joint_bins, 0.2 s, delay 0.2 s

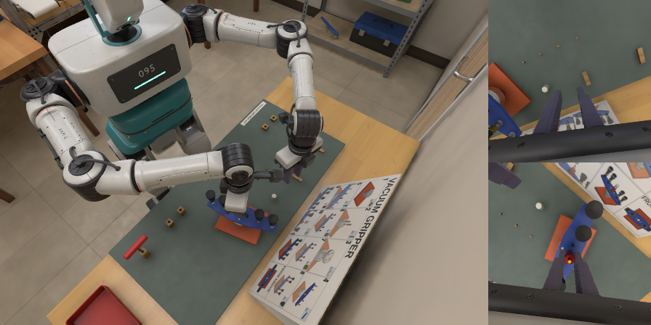R joints 95 6 -90 62 -86 93 17, 541 -16 122, 0 0 -100, 64 -77 0, 19. L joints 95 29 -96 73 -85 88 39, 560 180 98, 0 0 -100, 9 100 0, 32. Torso joints 336. Base. Camera 774 -196 863, -39 33 -86, 67 74 -2

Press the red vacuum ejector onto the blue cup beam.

127 128 127 127 127 127 128 0 128 128 128 128 128 128 128 64 128 128 128 128
